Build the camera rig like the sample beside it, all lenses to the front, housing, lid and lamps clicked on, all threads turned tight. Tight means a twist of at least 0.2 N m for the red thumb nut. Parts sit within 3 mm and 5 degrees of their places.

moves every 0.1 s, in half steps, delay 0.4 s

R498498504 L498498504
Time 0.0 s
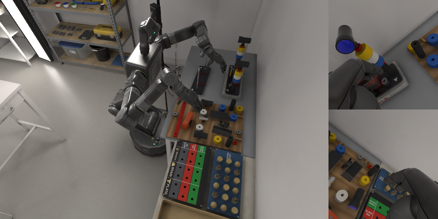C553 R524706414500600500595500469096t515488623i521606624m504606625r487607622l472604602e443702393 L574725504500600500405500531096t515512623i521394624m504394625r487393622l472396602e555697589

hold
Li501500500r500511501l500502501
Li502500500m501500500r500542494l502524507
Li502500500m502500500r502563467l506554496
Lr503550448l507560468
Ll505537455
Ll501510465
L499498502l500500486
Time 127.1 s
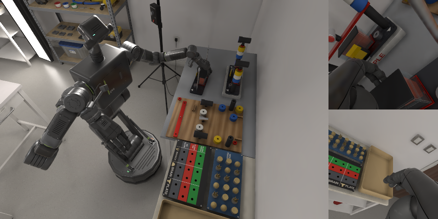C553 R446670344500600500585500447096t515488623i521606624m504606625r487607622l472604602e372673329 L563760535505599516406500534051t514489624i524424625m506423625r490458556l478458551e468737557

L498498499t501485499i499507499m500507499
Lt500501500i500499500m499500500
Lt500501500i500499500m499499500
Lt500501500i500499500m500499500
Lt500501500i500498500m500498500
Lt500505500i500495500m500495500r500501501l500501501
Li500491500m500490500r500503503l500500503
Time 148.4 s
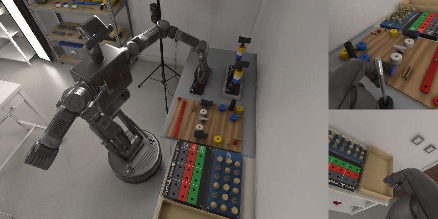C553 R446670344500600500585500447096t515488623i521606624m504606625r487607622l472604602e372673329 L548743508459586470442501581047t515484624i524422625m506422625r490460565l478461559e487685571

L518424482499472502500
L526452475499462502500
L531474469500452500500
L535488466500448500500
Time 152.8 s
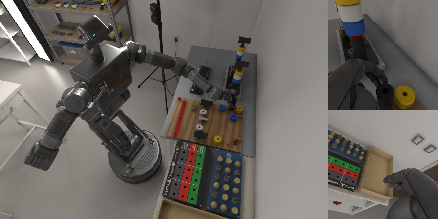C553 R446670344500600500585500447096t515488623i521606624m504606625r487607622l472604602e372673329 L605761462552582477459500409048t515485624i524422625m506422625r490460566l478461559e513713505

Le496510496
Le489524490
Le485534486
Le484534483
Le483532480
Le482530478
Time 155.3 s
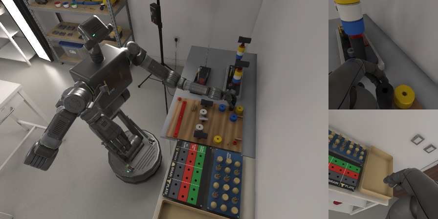C553 R446670344500600500585500447096t515488623i521606624m504606625r487607622l472604602e372673329 L605761462552582477459500409040t515481624i524426625m506425625r490460566l478461559e502730491

Lt500496500i500503500m500504500
Lt500499500i500503500m500499500
Lt500501500i500503501m500499500
Li500503501
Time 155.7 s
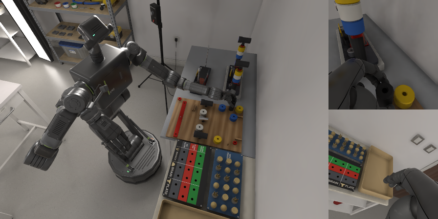C553 R446670344500600500585500447096t515488623i521606624m504606625r487607622l472604602e372673329 L605761462552582477459500409032t515477624i524430625m506430625r490460566l478461559e502730491

Li500505500
Lt500496499i499502499m500501499
Lt501486497i499506498m500506498r500500498l501500499
Lt501484496i499506498m500507498r500500497l501500497
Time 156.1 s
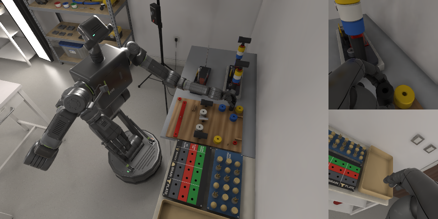C553 R446670344500600500585500447096t515488623i521606624m504606625r487607622l472604602e372673329 L605761462552582477459500409029t515476625i524433625m506430625r490460566l478461559e502730491

Lt501487497i499507498r500500497
Lt502486496i498509497m500507498r500500497l501500497
Lt502483495i498510497m499509497r500500497
Lr500500497l500500498
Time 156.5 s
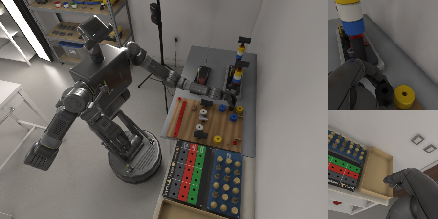C553 R446670344500600500585500447096t515488623i521606624m504606625r487607622l472604602e372673329 L605761462552582477459500409026t515474624i524436625m506431624r490460566l479461559e502730491

Lr500500497l500500498
Ll500500498
Lr500499497l500499498
hold
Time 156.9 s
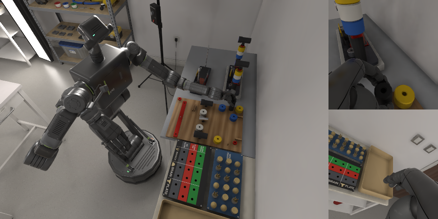C553 R446670344500600500585500447096t515488623i521606624m504606625r487607622l472604602e372673329 L605761462552582477459500409023t515472624i524436625m506432625r490460562l479461555e502730491

hold
L499482502r499499499l500499499
L499464502
L499444502
L498434504r500498499l500499499
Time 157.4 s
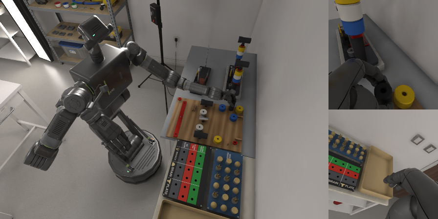C553 R446670344500600500585500447096t515488623i521606624m504606625r487607622l472604602e372673329 L605761462552582477459500409023t515472624i524436625m506432624r491459557l479460552e502730491

L498418504t503480494i499510497m500510497
L499400502t503478493i498512496m500511496
L498390504t503475491i498513495m500512495
L498386508i498513496
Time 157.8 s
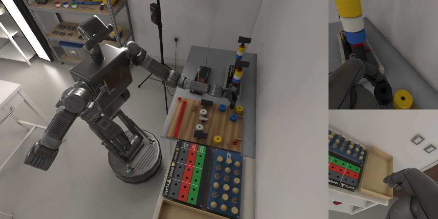C553 R446670344500600500585500447096t515488623i521606624m504606625r487607622l472604602e372673329 L605753461552582477459500409023t514472624i523436625m505432624r490459557l478459551e502729491

L496386518500498500500t503474491i498514496m500513495
L491390527499496502500
L488394539500496500500
L485396548500494500500
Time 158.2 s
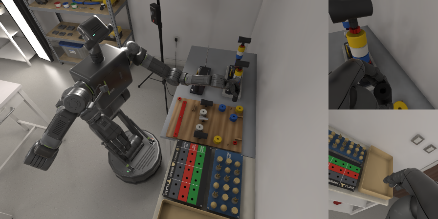C553 R446670344500600500585500447096t515488623i521606624m504606625r487607622l472604602e372673329 L605733462552582477459500409022t514472624i523437625m506433624r490457556l478458551e506724490

L481402560500494500500
L480406564500494500500
L480410568500492500500
L478416572500492500500
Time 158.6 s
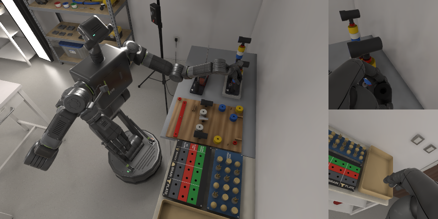C553 R446670344500600500585500447096t515488623i521606624m504606625r487607622l472604602e372673329 L603711468553582478461500408022t514472624i523437625m506433624r490457556l478458551e511715490

L475426582500490500500e514468543
L472440589500490500500
L469456599500490500500
L469474603500488500500t505474491
